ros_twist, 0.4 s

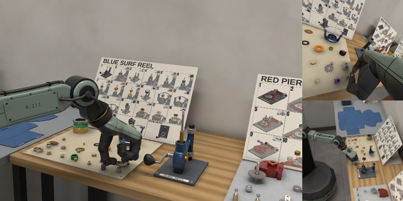R 530 189 25, -1 3 -100, 97 26 0, 5, tips 22 38 129, 24 73 131, 8 52 81, -13 49 72. Base. Camera 360 -660 440, 28 93 -25, 96 -28 5

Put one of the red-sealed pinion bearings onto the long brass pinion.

twist: {linear: {x: 0.000, y: 0.000, z: 0.018}, angular: {x: 0.00, y: 0.00, z: 0.00}}
gripper: {position: 0.000}
thumb: {thumb_x: 0.000, thumb_y: 0.000, thumb_z: 0.000}
index: {index_x: 0.000, index_y: 0.000, index_z: 0.000}
middle: {middle_x: 0.000, middle_y: -0.001, middle_z: 0.003}
ring: {ring_x: 0.000, ring_y: 0.000, ring_z: 0.003}
cmd_vel: {linear: {x: 0.000, y: 0.000}, angular: {z: 0.000}}
